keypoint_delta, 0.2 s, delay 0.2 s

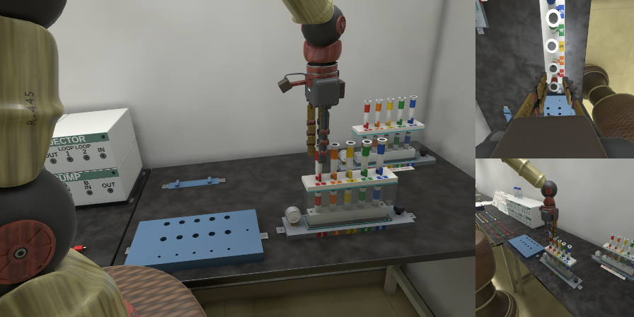R 167 325 698, 0 100 2, 7 2 -100, 35. Base. Camera 1352, -4 43 90, 100 9 0

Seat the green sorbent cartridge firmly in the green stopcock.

R500447493500500500500501500 B500500500
